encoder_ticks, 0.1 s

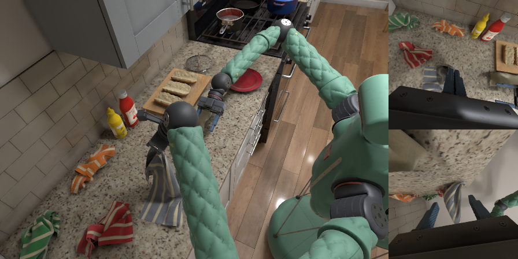R joints 112 47 -101 120 -51 25 -27, 673 33 555, 13 90 -42, -99 15 1, 71. L joints 128 57 -92 109 94 -86 45, 738 290 736, 57 -8 -82, -14 -99 -1, 2. Torso joints 450. Base. Camera 411 681 1366, 27 -58 -76, -94 -33 -8
3317,2586,903,3411,1469,2328,1745,71,3500,2694,1000,3283,3118,1068,2556,2,450,0,0,2048

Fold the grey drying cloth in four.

3316,2586,900,3414,1467,2324,1743,71,3504,2696,990,3287,3118,1076,2558,1,460,0,0,2048
